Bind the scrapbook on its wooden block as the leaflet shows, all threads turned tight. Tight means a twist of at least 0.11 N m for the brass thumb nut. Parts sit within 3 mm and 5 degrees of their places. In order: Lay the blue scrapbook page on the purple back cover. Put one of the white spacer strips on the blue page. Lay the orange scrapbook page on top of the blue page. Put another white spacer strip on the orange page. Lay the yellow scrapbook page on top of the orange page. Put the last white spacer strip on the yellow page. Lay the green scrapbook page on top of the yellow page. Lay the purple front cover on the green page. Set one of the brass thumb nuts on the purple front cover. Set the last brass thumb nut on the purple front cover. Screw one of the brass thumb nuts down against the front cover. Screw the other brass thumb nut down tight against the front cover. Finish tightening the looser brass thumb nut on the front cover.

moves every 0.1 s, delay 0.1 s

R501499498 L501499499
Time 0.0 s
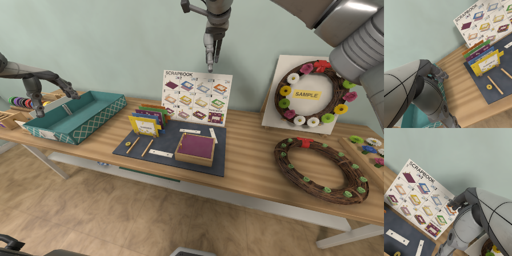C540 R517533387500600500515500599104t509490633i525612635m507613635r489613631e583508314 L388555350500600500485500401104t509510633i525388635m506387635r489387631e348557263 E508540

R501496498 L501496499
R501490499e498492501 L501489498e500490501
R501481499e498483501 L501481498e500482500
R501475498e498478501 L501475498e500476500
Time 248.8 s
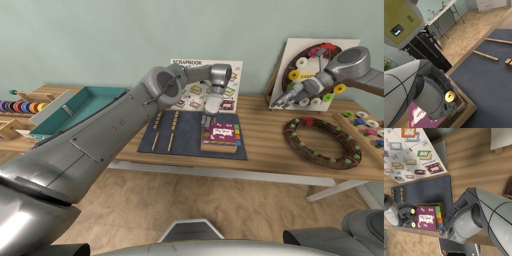C548 R587582358416535458505582557005t516535635i517566635m507547580r489544571e646545278 L519616364499600499533501594027t515471633i525428635m506428635r489454563e476548327 E497548

hold
Lr500500503
hold
hold
hold
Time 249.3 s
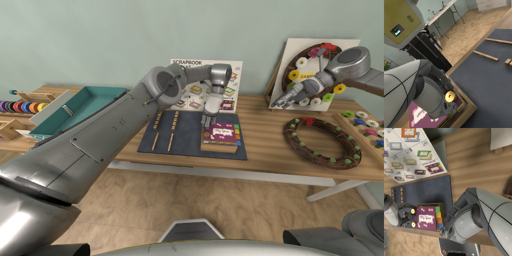C548 R587582358416535458505582557005t516535635i517566635m507547580r489544571e646545278 L519616364499600499533501594027t515471634i526428636m506428635r489456571e476548327 E497548

L498499498t500499500i500501499
L498498499501497499500
L498496499501490499500i500501500
L497494498500481500500
L497494497500465500500
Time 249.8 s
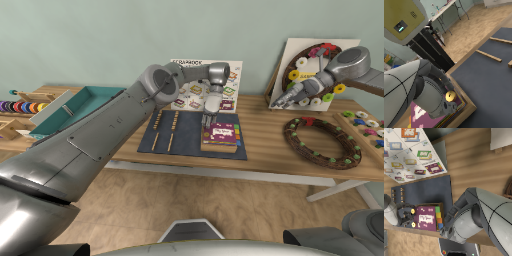C548 R587582358416535458505582557005t516535635i517566635m507547580r489544571e646545278 L519615364500600500523500597026t515470634i526429635m506428635r489456571e474548328 E497548

L498494498501451499500
L497494498500445499500
L498494497500444499500e436480507
L499496497500444498500r500500501e438479502
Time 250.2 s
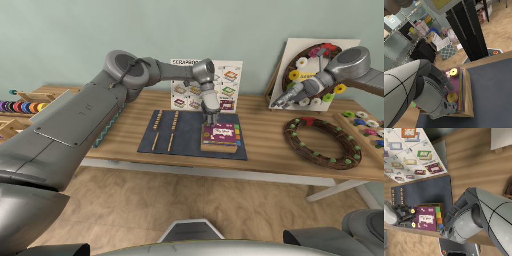C548 R587582358416535458505582557005t516535635i517566635m507547580r489544571e646545277 L519613364499600500455499589026t515470634i526429636m506428635r489456571e454542333 E497548

L499498498500444498500e445479498
L499501498500444498500
L499504498500444498500
L499506498501444498500
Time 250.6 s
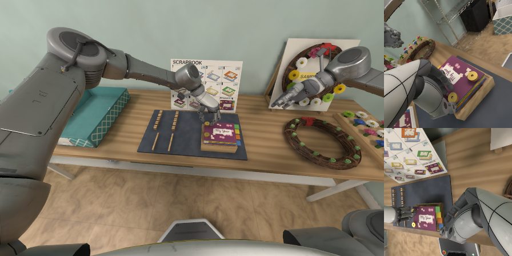C548 R587582358416535458505582557005t516535635i517566635m507547580r489544571e647545278 L519613364499600500404499527026t515470634i526429636m506428635r489456572e431530332 E497548

L500505498501448499500
L499503498501467499500
L499501499501488499500
hold
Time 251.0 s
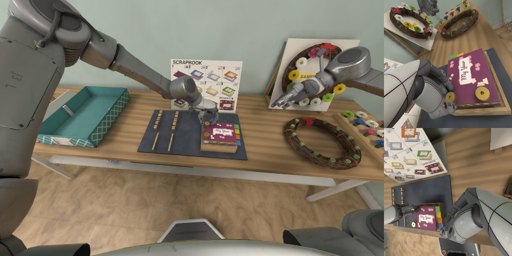C548 R587582358416535458505582557005t516535635i517566635m507547580r489544571e646545278 L519616364500600500406500467026t515470634i526429636m506428635r489456572e430515329 E497548

hold
hold
hold
hold
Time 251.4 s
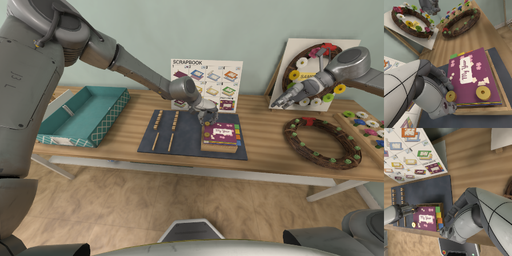C548 R587582358416535458505582557005t516535635i517566635m507547580r489544571e647545278 L519616364501600500406501467026t515470634i526429636m506428635r489456572e430515328 E497548

hold
L499500499t501496500i500504500m500503500
Lt501495500i500505500m500504500
Lt501495500i500506500m500505500
Lt500500499i500506500m501505500
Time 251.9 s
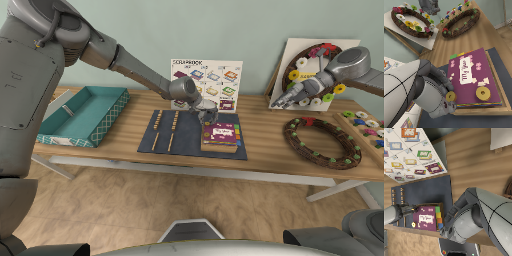C548 R587582358416535458505582557005t516535635i517566635m507547580r489544571e647545278 L519616364500600500406501467022t515469635i526431636m506430635r489456572e430515328 E497548

Li500501499m501505500
Lt501493498i499504498m500501499
L499500498t502480495i498508497m499505497r500500497
Lt503471491i498513496m499509495
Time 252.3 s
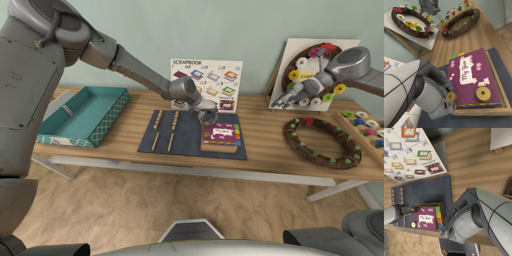C548 R587582358416535458505582557005t516535635i517566635m507547580r489544571e646545278 L519616364501600500406501467020t515469634i526433635m507434635r489456572e430515328 E497548

Lt503475492r500500497
Lt503474491i497514495m500511495r500500497
Lt503473490i497515495m500512495r500500497
Lt503471489r500500497
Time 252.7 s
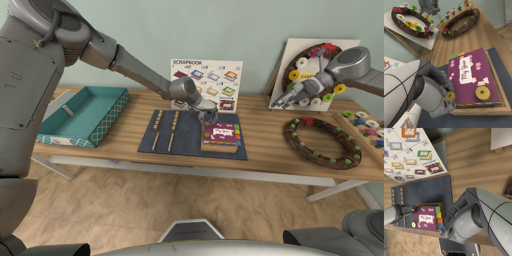C548 R587582358416535458505582557005t516535635i517566635m507547580r489544571e647545278 L519616364501600500406501467016t516466634i526434635m507434635r489456568e431515328 E497548

Lt503470488m499513494r500500497
Lt503470488r500499497
Lt503470488r500499497
Lt503470488r500499497
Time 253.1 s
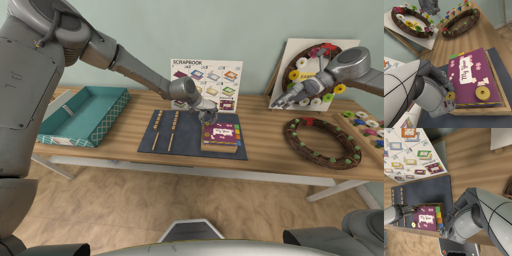C548 R587582358416535458505582557005t516535635i517566635m507547580r489544571e647545278 L519616364500600500406501467016t516466634i527434635m507434635r489456564e431515328 E497548

L499500499500504500500t503470488
L499500499500512500500t503470488r500499498
L499500499500513500500t503470488r499498499
L499500499500507500500t503470488i497515494
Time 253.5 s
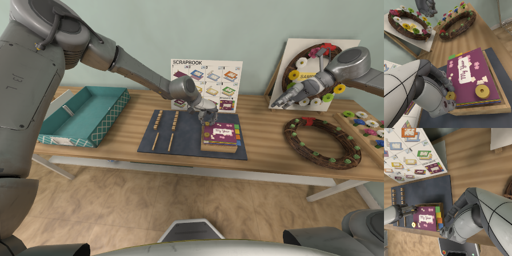C548 R587582358416535458505582557005t516535635i517566635m507547580r489544571e646545278 L519616364500600500403500474016t516466634i526434635m506434635r489455561e429518329 E497548

Lt503471488
Lt503471488i497516494
Lt503471489m500512495
L500499499500505500500t503471489
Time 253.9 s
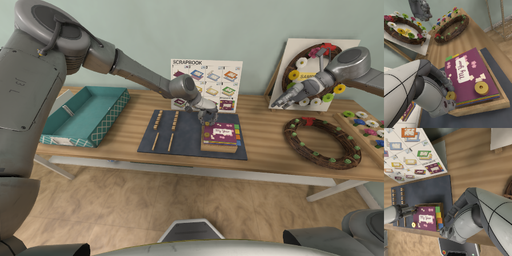C548 R587582358416535458505582557005t516535635i517566635m507547580r489544571e647545278 L519616364501600500402501480016t516466634i527434635m506435634r488453560e428520330 E497548

L500499498500513500500t503471489
L500500498500514500500t503471488
Lt503471488
Lt503470489m499511495
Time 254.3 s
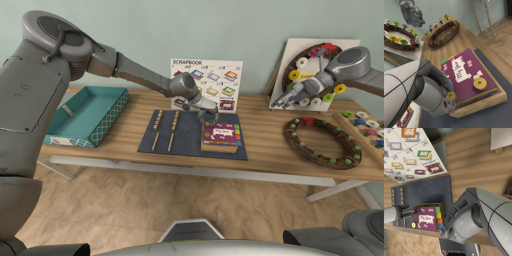C548 R587582358416535458505582557005t516535635i517566635m507547580r489544571e647545277 L520616364501600500400501494015t516466634i527434635m507436634r488453560e427524330 E497548

Lt503471489
Lt503470489
L499499499500505500500t503470488m500510495
L499499499500513500500t503470488
L499500499500513500500t503471488
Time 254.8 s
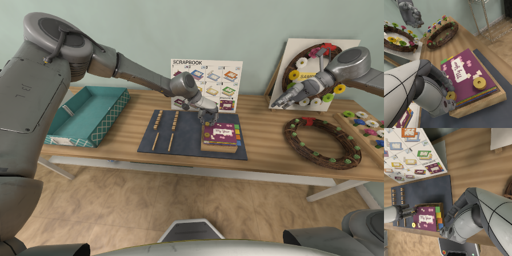C548 R587582358416535458505582557005t516535635i517566635m507547580r489544571e647545278 L519616364500600500400500497015t516466634i527434635m506436634r488453560e426525331 E497548

L500500499500507500500t503471488
Lt503471488
Lt503471488
Lt503471488
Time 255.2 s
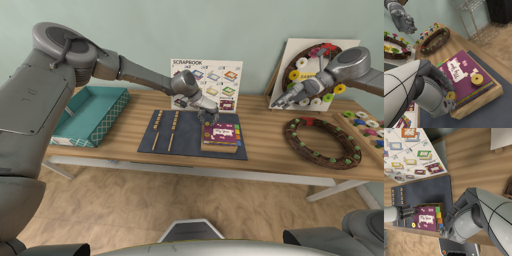C548 R587582358416535458505582557005t516535635i517566635m507547580r489544571e647545278 L520616364501600500400501509015t516466634i527434635m506436634r488453560e427528331 E497548

L499499498500505500500t503471488
L499499498500513500500t503471488
L499500499500513500500t502471489
L499499499501507500500t502471489
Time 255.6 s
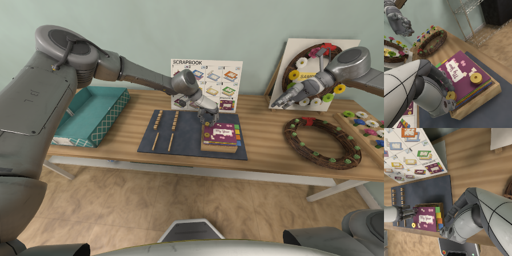C548 R587582358416535458505582557005t516535635i517566635m507547580r489544571e647545278 L519616364501600500402501518015t516466634i527434635m506436634r488453560e427530332 E497548

Lt502471489i496517494
Lt502471489
Lt502471489
L499500499500505500500t502471489
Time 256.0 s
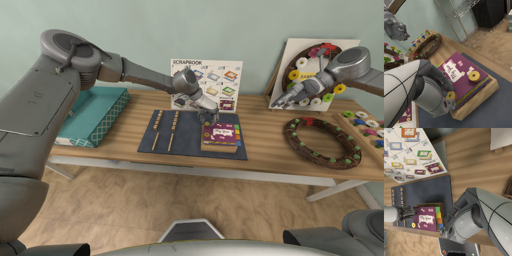C548 R587582358416535458505582557005t516535635i517566635m507547580r489544571e647545278 L519616364501600500403501523015t516466634i526433636m506436634r488453560e428531332 E497548

L499500499500512500500t502471489
L499500499500513500500t502471489
L499500499500508501500t502471489
Lt502471489
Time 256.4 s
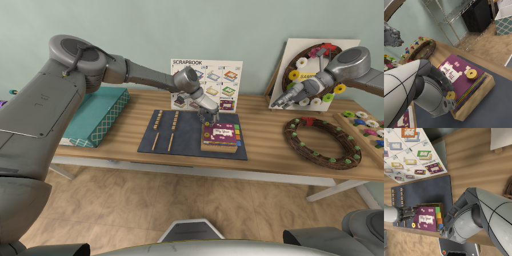C548 R587582358416535458505582557005t516535635i517566635m507547580r489544571e646545278 L519616364501600500407501537015t516466634i526433636m506436634r488453560e430534332 E497548

Lt502471488
Lt502471488
L499500499500505500500t501471488
L499500499500512500500t501471488
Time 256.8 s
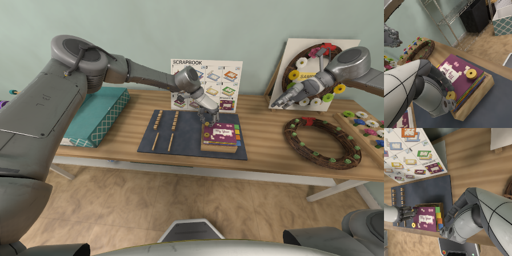C548 R587582358416535458505582557005t516535635i517566635m507547580r489544571e646545278 L519616364500600500407500538015t516466634i526433636m506436634r488453560e430534333 E497548

L499500499501513500500t501471488
L499500499501508500500t501472489
Lt501472489
Lt501472489
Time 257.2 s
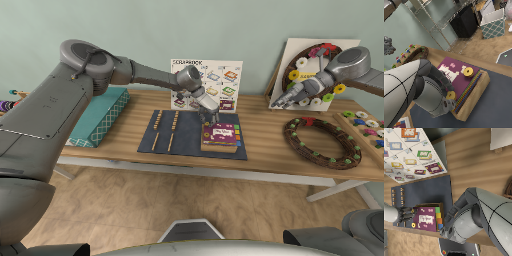C548 R587582358416535458505582557005t516535635i517566635m507547580r489544571e646545278 L519616364501600500413501550015t516465634i526433636m506436634r488453560e433536333 E497548

Lt501472489
L499500499500505501500t501472489
L499500499500513500500t501472489
L499500499501514500500t500472489
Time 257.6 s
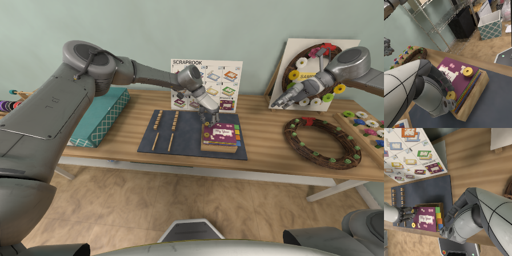C548 R587582358416535458505582557005t516535635i517566635m507547580r489544571e647545278 L519616364500600499416501554015t516465634i526433636m506436634r488453560e434537333 E497548

Lt500472489
Lt500472489
Lt500472489
Lt500472489
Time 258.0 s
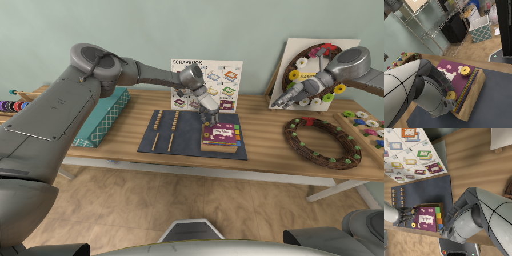C548 R587582358416535458505582557005t516535635i517566635m507547580r489544571e646545278 L519616364501600500421501562015t516466634i526433636m506436634r488453560e437538334 E497548

L499500499500505500500t500472489
L499500499500513500500t500472489
L499500499501514501500t500472489
L499500499501508501500t500472489
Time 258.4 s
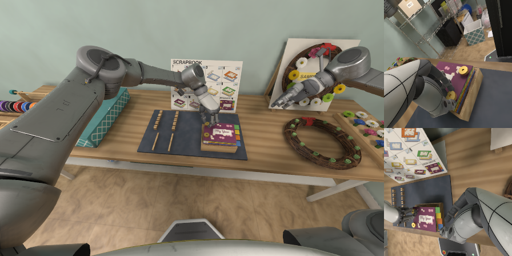C548 R587582358416535458505582557005t516535635i517566635m507547580r489544571e647545278 L519616364501600499429501570015t516466634i525433636m506436634r488453560e440539334 E497548

Lt499472489i497519493
Lt499472489
Lt499472489m501509496
Lt499485496i499510497m500505498
Lt500499500i501500500m499500500
Lt500501500i500499500m499500500
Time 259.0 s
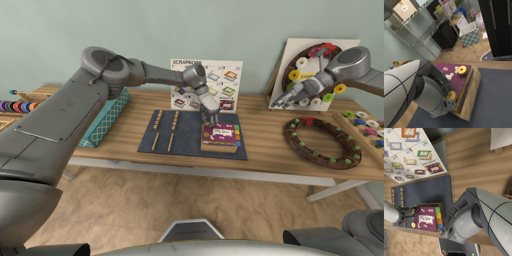C548 R587582358416535458505582557005t516535635i517566635m507547580r489544571e646545278 L519616364500600499431501573016t516466634i525432636m506436635r488453560e442540334 E497548

L498500498m500499500
Li499499500m501499500
Lt500500499i500498500m501498500
Lt499504500i500494500m500495500
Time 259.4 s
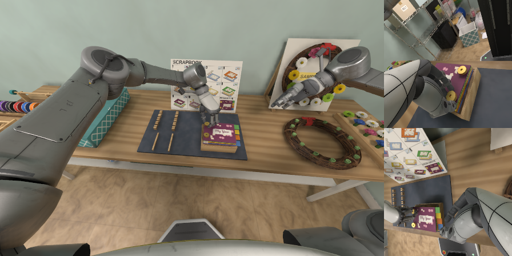C548 R587582358416535458505582557005t516535635i517566635m507547580r489544571e646545278 L519616364500600500432500573019t515468634i525431636m505434635r488453560e442540334 E497548

Lt499504500m500493500r500502505
Li500495500m501493500r500501505
Lt500501500m501497500r501501506
Lm501500500r501501506
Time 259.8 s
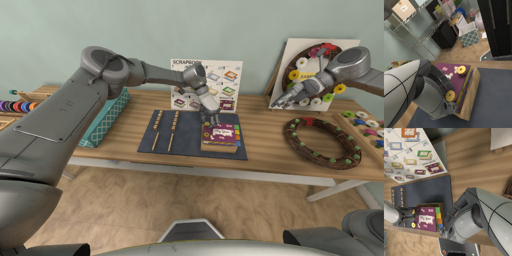C548 R587582358416535458505582557005t516535635i517566635m507547580r489544571e646545278 L519616364500600500432500573028t515472634i525428635m506427635r488455564e442540334 E497548

Lt500499500
Li501498500r500502504
Lr500501502
Li501499500
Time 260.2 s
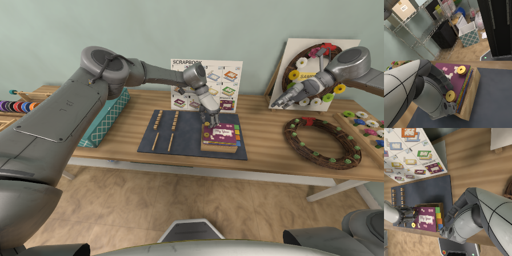C548 R587582358416535458505582557005t516535635i517566635m507547580r489544571e646545278 L519616364500600500432500573028t515471634i526426635m507427635r489456571e442540334 E497548

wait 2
L498498498500499500500t500499500i500502500m500501500
L498497498500497500500t500496499i499501500
L499496498500490499500t501491498i499503499m500503499r500500498
L499495498500481500500t501488497i499505499m500505499r500500497
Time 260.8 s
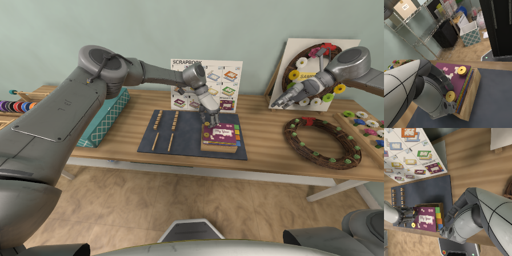C548 R587582358416535458505582557005t516535635i517566635m507547580r489544571e646545278 L519615364500600500429500570025t515469634i526427635m507428635r489457571e441539334 E497548

L498494498500470500500t500502501i500498501m500499501r500500501
L499494498501461499500t499505501i500499501m500498501r500500502
L499497498501457499500t499508502
L499500498500457499500t499503500
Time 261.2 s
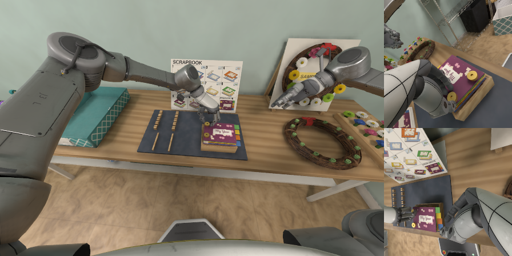C548 R587582358416535458505582557005t516535635i517566635m507547580r489544571e647545278 L519614364500600500404500529025t515469634i525428635m507429635r489457571e430533332 E497548

L500503498500456499500
L500504499500459499500
L499503499501474500500
L499501499501490500500
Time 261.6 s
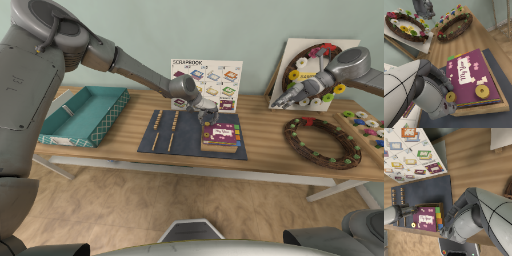C548 R587582358416535458505582557005t516535635i517566635m507547580r489544571e647545278 L519615363500600499404500470026t515471634i525428635m507428635r489457571e428518329 E497548

hold
hold
hold
hold
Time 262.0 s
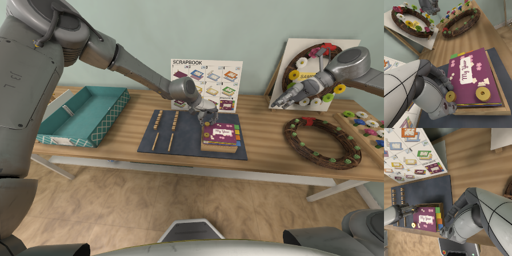C548 R587582358416535458505582557005t516535635i517566635m507547580r489544571e647545278 L519616363500600500406500466026t515471634i525428635m507428635r489457571e430515328 E497548

hold
hold
Lt500497500i500503500m500503500
L499500499t501495500i500505500m500505500
hold
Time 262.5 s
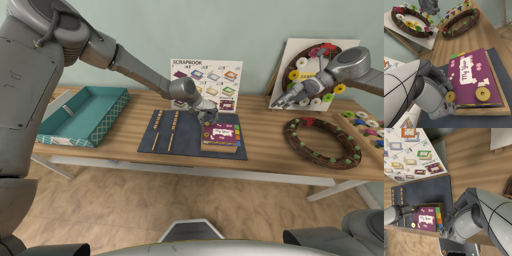C548 R587582358416535458505582557005t516535635i517566635m507547580r489544571e646545278 L519616363500600500406500467025t515470634i525429635m507429635r489457571e430515328 E497548

Lt500501500i500505500m500505500
Li500503500m499500500
Lt501489497i499505498m500505498r500500499
Lt503476493i499509497m499509496r500500497
Lt504469489i498513495m500513494
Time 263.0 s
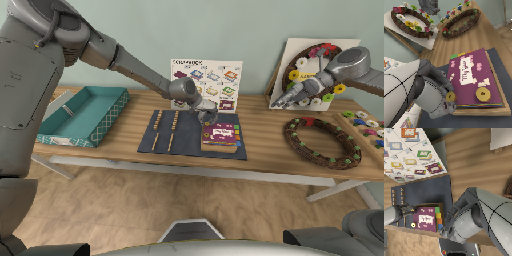C548 R587582358416535458505582557005t516535635i517566635m507547580r489544571e646545278 L519616364500600500406500467019t515468634i525433635m507434635r489457571e430515328 E497548

Lt503471489r500500497
Lt503471489i498514495m499514494r500500497
Lt503472489r500500497
Lt503472489r500500497
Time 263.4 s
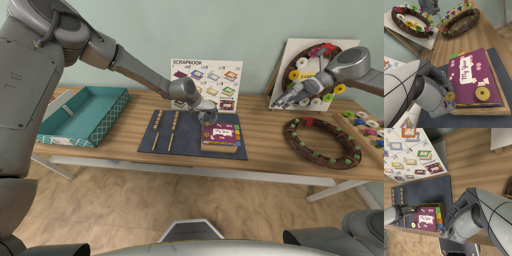C548 R587582358416535458505582557005t516535635i517566635m507547580r489544571e647545278 L519616363500600500406500467016t516466634i526434635m506434635r489456567e430515328 E497548

Lt503471489r500499497
Lt503472489r500499497
Lt503472489r500499497
Lt503471489
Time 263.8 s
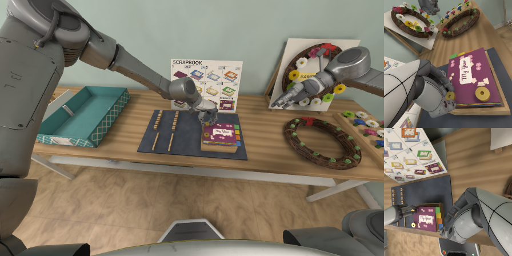C548 R587582358416535458505582557005t516535635i517566635m507547580r489544571e647545278 L519616363500600500406500467016t516466634i526434635m506434635r489456563e430515328 E497548

L500499499500504500500t503471489r500499498
L500499499500512500500t503471489
L499499499500513500500t503471489r499498499
Lt503471488
